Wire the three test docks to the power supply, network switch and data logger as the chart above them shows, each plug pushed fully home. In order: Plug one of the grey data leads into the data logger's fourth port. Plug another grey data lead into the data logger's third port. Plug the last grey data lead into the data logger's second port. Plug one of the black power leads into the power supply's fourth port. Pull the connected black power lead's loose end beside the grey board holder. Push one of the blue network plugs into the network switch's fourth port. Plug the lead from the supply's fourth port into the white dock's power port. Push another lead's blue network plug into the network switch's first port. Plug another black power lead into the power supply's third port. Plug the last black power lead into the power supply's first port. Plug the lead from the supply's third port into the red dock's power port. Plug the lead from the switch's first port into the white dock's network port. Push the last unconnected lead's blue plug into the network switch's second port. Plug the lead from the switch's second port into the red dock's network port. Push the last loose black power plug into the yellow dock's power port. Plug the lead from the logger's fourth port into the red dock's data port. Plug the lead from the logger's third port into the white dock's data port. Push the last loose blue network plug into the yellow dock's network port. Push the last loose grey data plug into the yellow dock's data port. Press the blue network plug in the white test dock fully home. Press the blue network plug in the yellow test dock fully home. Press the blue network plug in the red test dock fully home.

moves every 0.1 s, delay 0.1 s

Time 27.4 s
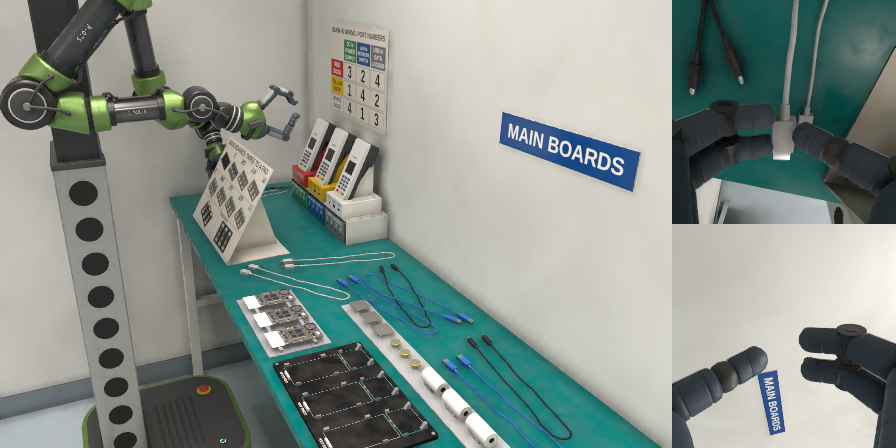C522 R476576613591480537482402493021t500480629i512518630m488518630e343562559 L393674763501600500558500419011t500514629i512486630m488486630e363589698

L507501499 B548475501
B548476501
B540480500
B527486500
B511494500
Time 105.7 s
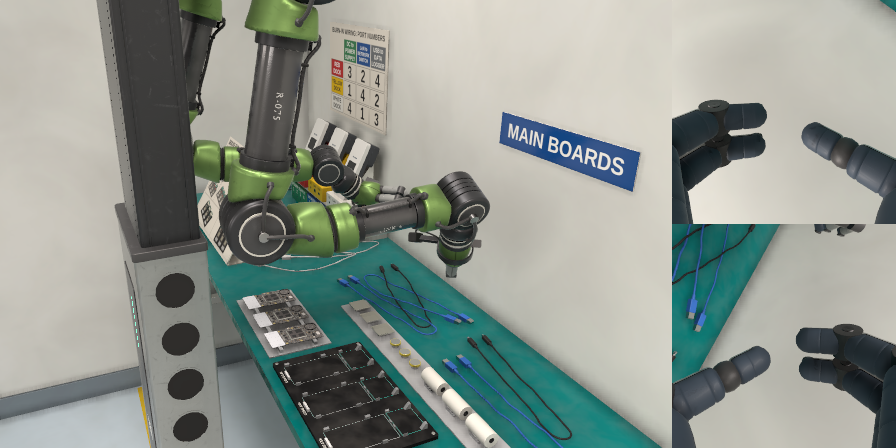C522 R557629531506543590501410543017t500482629i512516630m488517631e469588459 L542627581595526483493572569023t500520630i512480630m488481630e410585558

R513537512475459496500 L462431528473473478500
R513537511476459494500 L460432528473474479500
R513536510477459491500 L459432527474475479500
R513535509478459488500 L457433526474475479500
R513534508480460485500 L458435524475477478500
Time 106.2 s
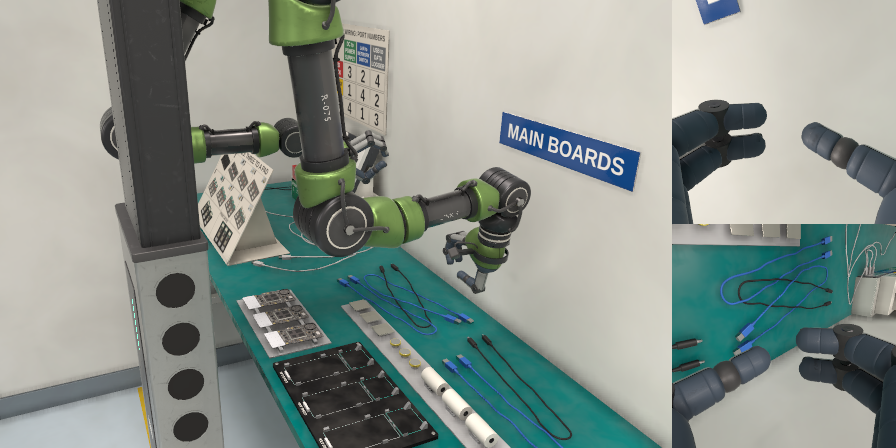C522 R561645535466569564467427560017t500482629i512516630m488517631e498590470 L528601592599498514497593537023t500520630i512480630m488481630e394575546

R512534506482460482500 L459439521477479479500
R512533505485460480500 L467453516482484483500
R512533503487459479500 L479471509489490490500
R512532501490459478500
R513531500492460477500
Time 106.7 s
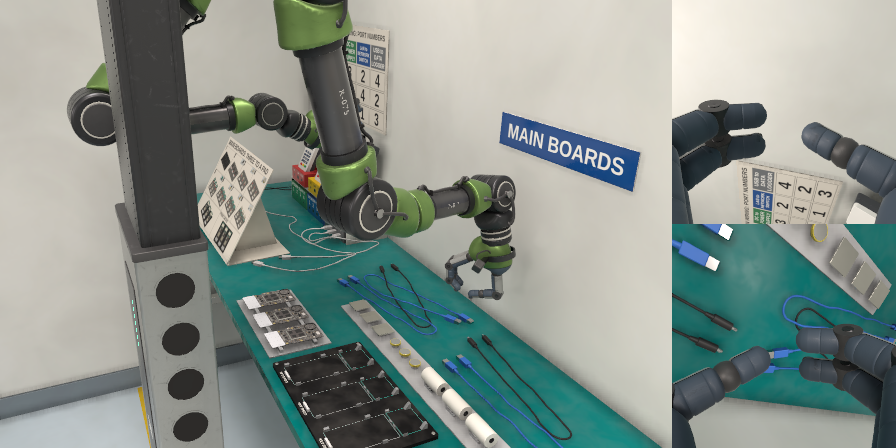C522 R567661537462591517417458537017t500482629i512516630m488517631e507588480 L512577601588482544516598508023t500520630i512480630m488481630e384564536

R512529499495460476500
R510527497498461476500
R507523496501464478500
R504518496503469481500
R502511497504478486500
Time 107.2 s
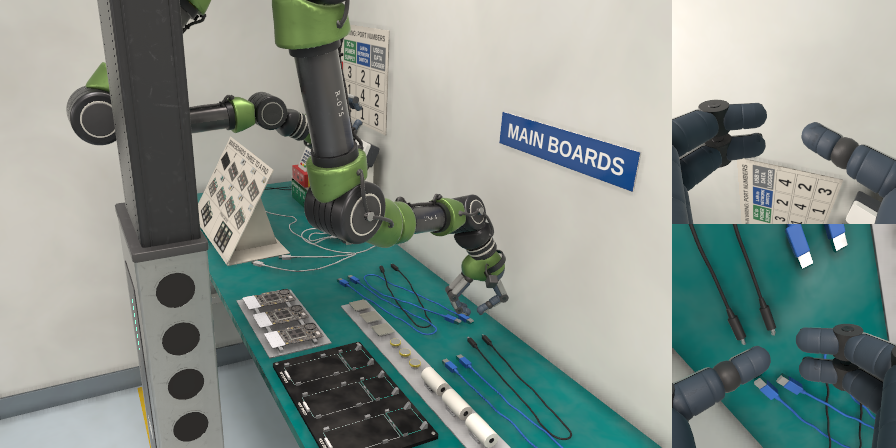C522 R573673536490599497402490485017t500482629i512516630m488517631e502589478 L512577602588481545517598508023t500520630i512480630m488481630e384564536

R501506498503488491500
R500502499502495496500
hold
hold
hold
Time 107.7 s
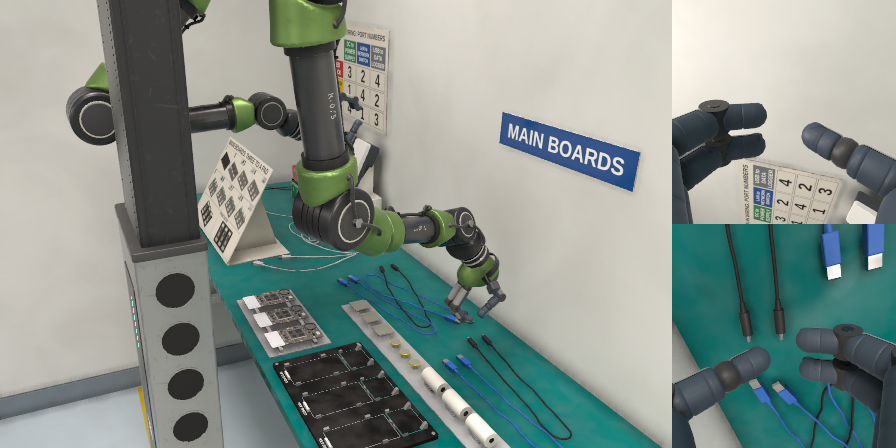C522 R573675535500600500405500470017t500482629i512516630m488517631e498590474 L512577602588481545517598508023t500520630i512480630m488481630e384564536

hold
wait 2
R498499499
L500500499
hold
hold
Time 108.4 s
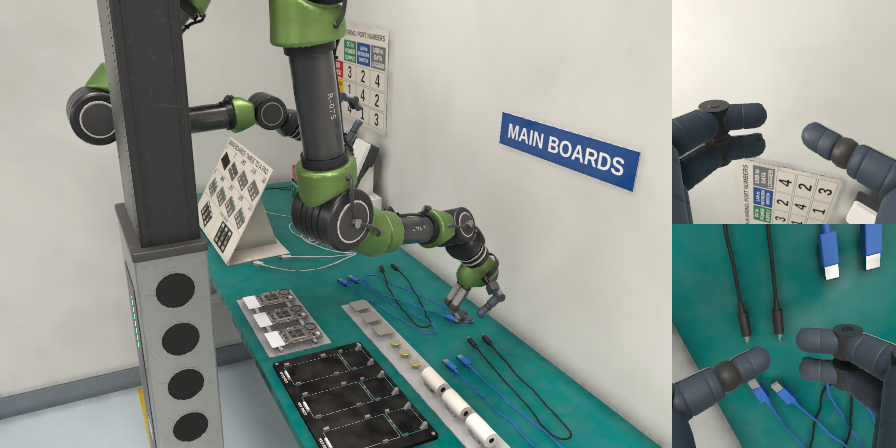C522 R573675535500600500405500470017t500482629i512516630m488517631e498590474 L512577601588481545517598508023t500520630i512480630m488481630e384564536

R500500500 L499499499
hold
R500502500
R502515501500501500500
R503530501500502500500
R504540502
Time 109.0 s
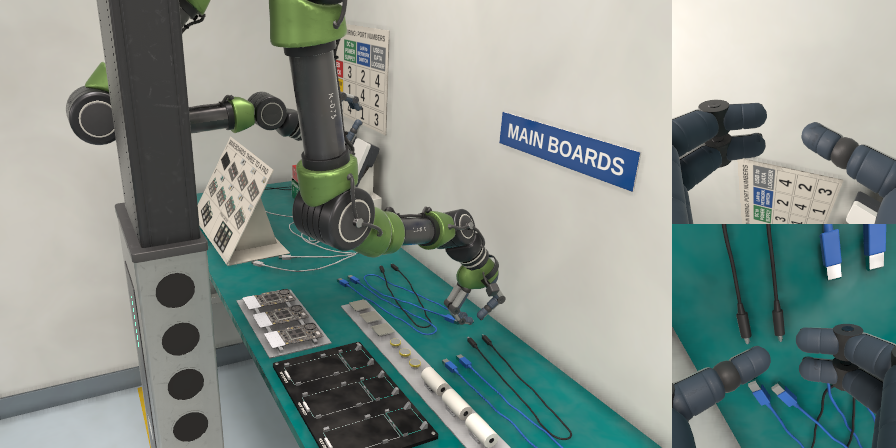C522 R573677535500600500404500470017t500482629i512516630m488517631e498590474 L512577601588481545517598508023t500520630i512480630m488481630e384564536

R503540501
R502533501
R500525500
R500514500
R499506499
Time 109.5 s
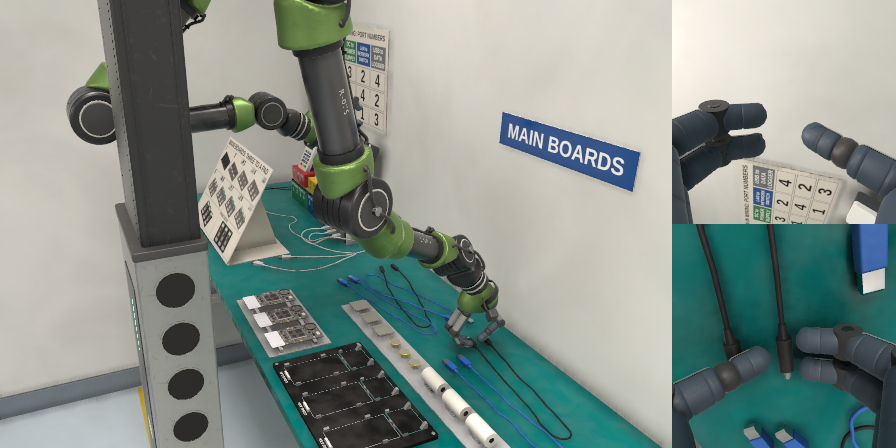C522 R575692536500600500404500472017t500482629i512516630m488517631e506588481 L512577601588482545517598508023t500520630i512480630m488481630e384564536

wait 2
Rt500499501
hold
Rt500504501i500496501m500495500
hold
Rt500505500i500495500m500495500
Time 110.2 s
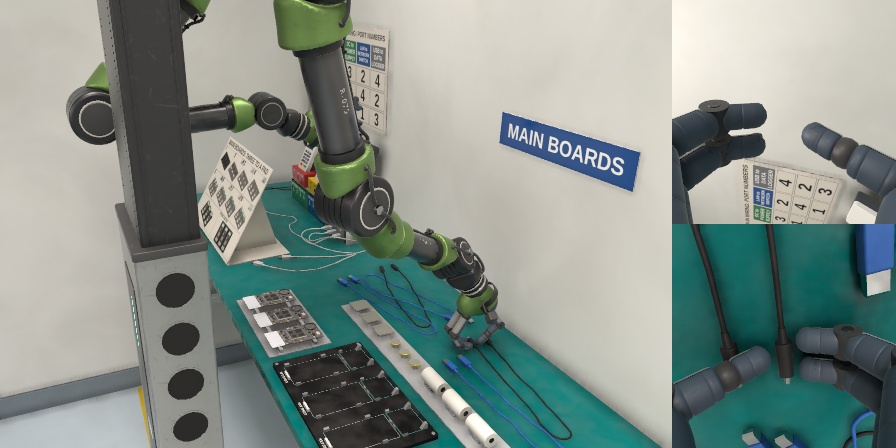C522 R575693536500600500404500472016t500483629i512516630m488516631e506588482 L512577601588481545517598508023t500520630i512480630m488481630e384564536

Rt500505500i500494500m500494500
Rt500505500i500494500m500495500
Rt500501500i500499500m500499500
Rt500502498i500499498m500499498
Rt500504496i500498497m500497497
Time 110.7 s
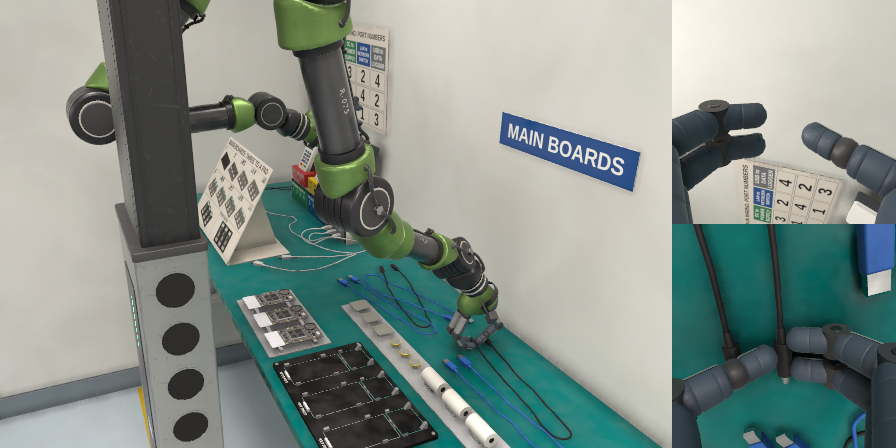C522 R575692536500600500404500472007t500487630i512510632m488511632e506588482 L512577601588481545517598508023t500520630i512480630m488481630e384564536

hold
Rt500504498m500497499
R499498500i500497499
R499495500t500502500i500498500m500498500
R499490500m500498499
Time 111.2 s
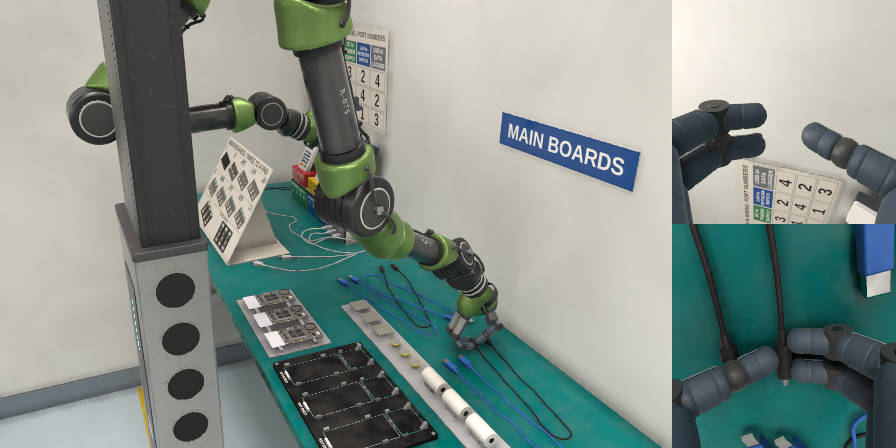C522 R575693536500600500404500472006t500488628i512511630m488511630e506588482 L512577601588481545517598508023t500520630i512480630m488481630e384564536

R500484500i500498499
R500478500
R500474499
R499473499
R500475500
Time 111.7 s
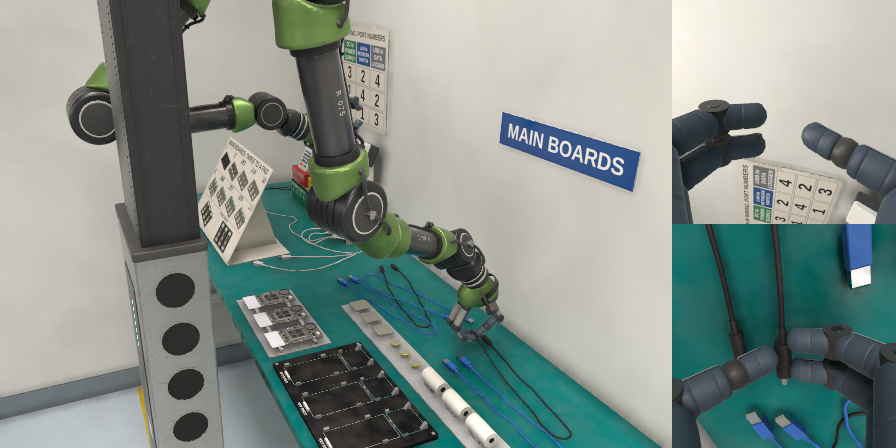C522 R574686536500600500404500472006t500487629i512511631m488511631e503589479 L512577601588481545517598508023t500520630i512480630m488481630e384564536

R499481500
R500489500
hold
hold
hold
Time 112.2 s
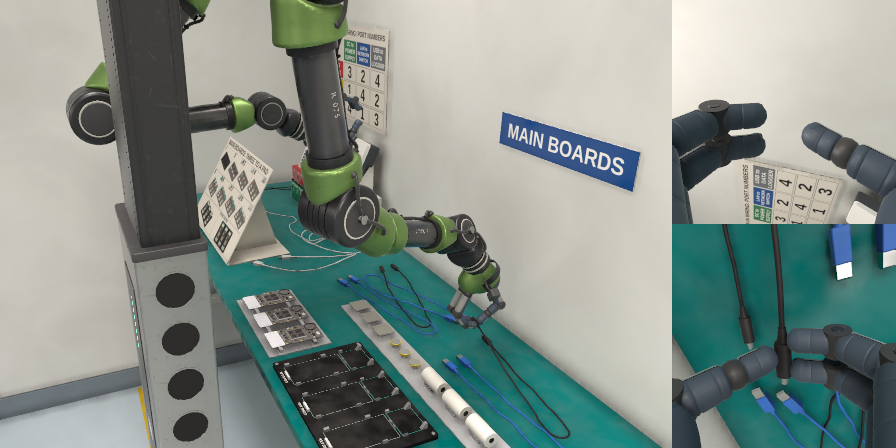C522 R574679536500600500404500472006t500487629i512511631m488511631e500590476 L512577601588481545517598508023t500520630i512480630m488481630e384564536

R494490500501513501500t500503498
R488481501501526501500i500497498
R479474502501539501500t500504498
R473472504501544501500
R469473504502547501500m500497498
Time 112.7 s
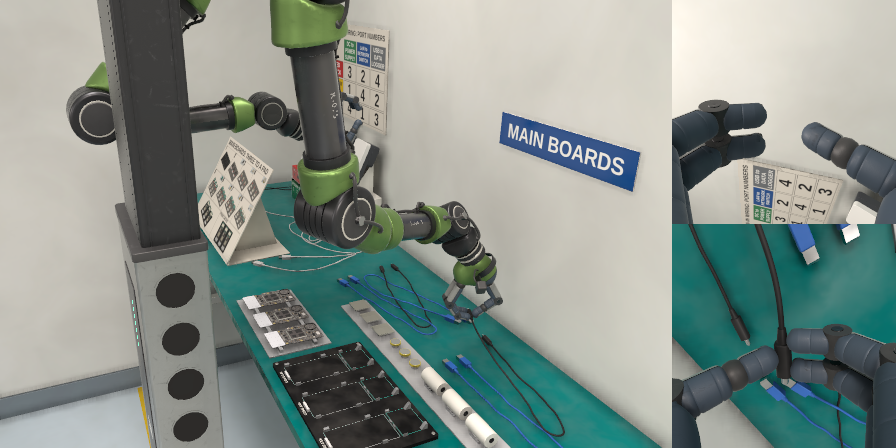C522 R570674536499600501400499501006t500488629i512511630m488511631e498590475 L512577601588481545517598508023t500520630i512480630m488481630e384564536

R467474504502548501500t500504498i500496498
R466476504502548501500m500496498
R465477504502548501500t500505498
R467479504502546501500m500497499
R470481503502544501500
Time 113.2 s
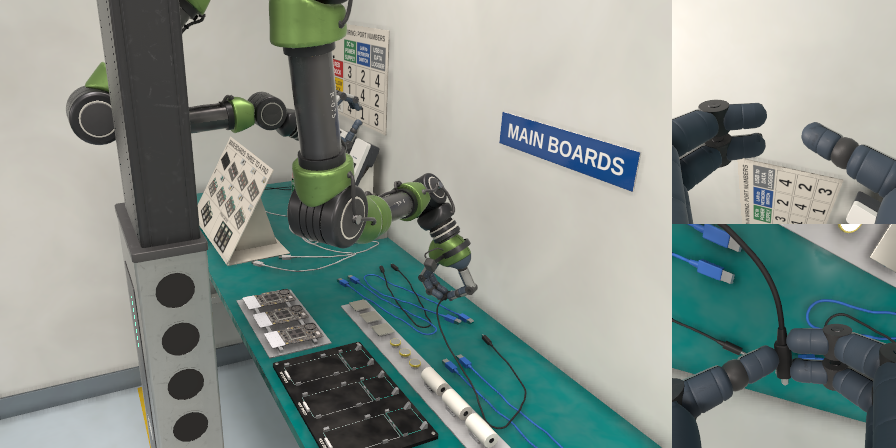C522 R557663538501600506423497564005t500488629i512511630m488510630e496590476 L512577601588481545517598508023t500520630i512480630m488481630e384564536

R477486503501539501500
R483490502501532501500
R490495501500521501500
hold
hold
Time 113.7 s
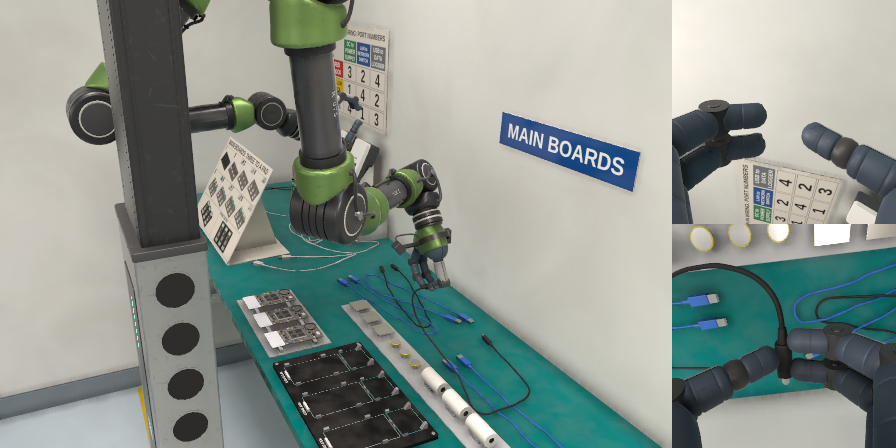C522 R549658539504600507462495592005t500488629i512511631m488511631e496590478 L512577601588481545517598508023t500520630i512480630m488481630e384564536

hold
R500500499500500501500
hold
hold
B500502500
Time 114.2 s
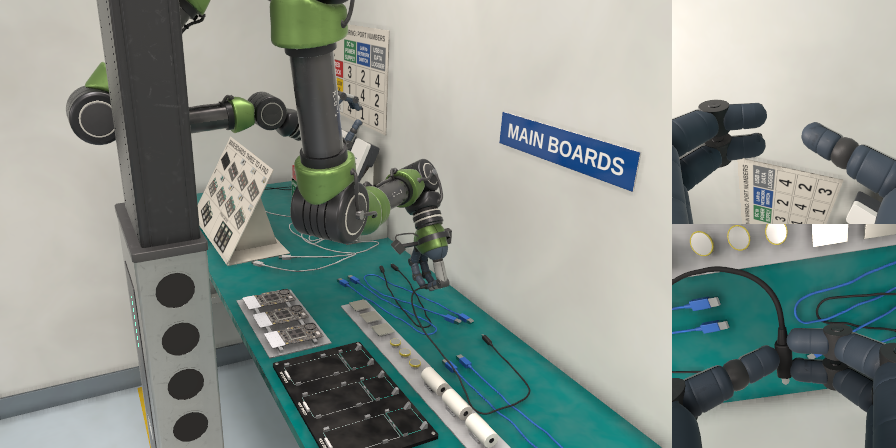C522 R549658539503600506463495593005t500488629i512511631m488511631e497590478 L512577601588481545517598508023t500520630i512480630m488481630e384564536

B500506501
B501512501
B501518502
B502523502
B502528503
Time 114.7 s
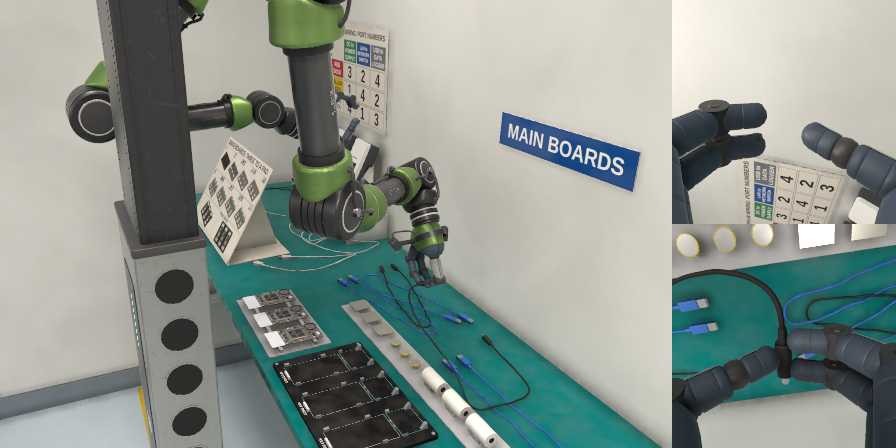C522 R547658544503600507463495593005t500488629i512511631m488511631e495590482 L510577606587481545516598509023t500520630i512480630m488481630e382564540

B503533503
B502539504
B503543504
B503547504
B503551505
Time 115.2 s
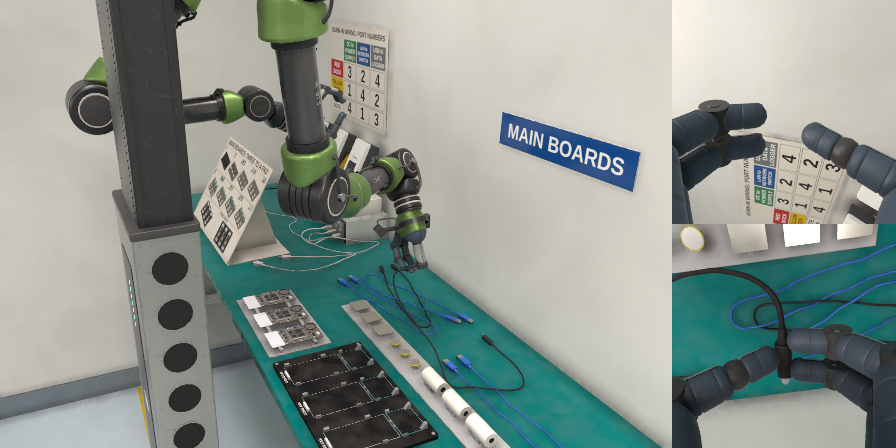C522 R540658560503600507462495592005t500488629i512511631m488511631e489590500 L503577622587481546516598509023t500520630i512480630m488481630e375564556

B503556506
B504559506
B504562506
B504565506
B504567506
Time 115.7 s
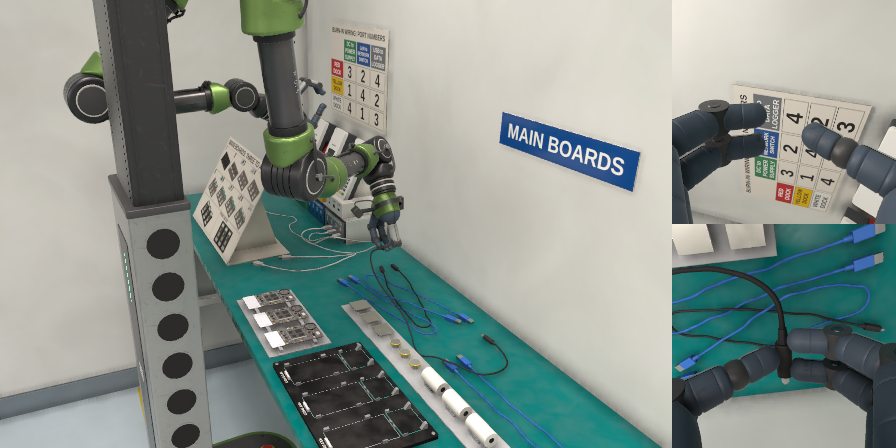C522 R527658592503600506460495591005t500488629i512511631m488511631e479590527 L488577653586481548516598509023t500520630i512480630m488481630e364564581

B505569507
B505571507
B505572507
B504572507
B504573507
